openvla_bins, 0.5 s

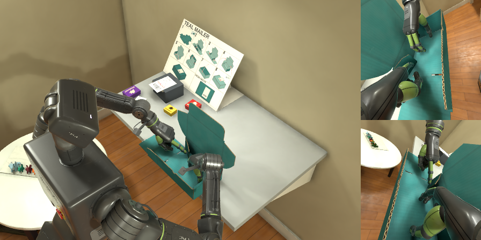R 63 222 1526, 1 71 71, -32 -67 67, 66, tips 16 8 124, 24 88 125, 6 90 125, -10 40 66, -21 39 60. L -68 126 1634, -3 70 71, -96 -22 18, 0, tips 32 -83 87, 21 -142 99, 6 -38 65, -9 -34 62, -18 -29 66. Base. Camera 2047, -1 -71 -70

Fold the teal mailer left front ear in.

128 128 128 128 128 128 136 127 127 128 128 128 128 129 127 128 128 128 128 128 128 128 59 101 151 124 168 138 0 128 128 128 130 127 127 128 128 128 127 126 126 127 126 125 128 128 128
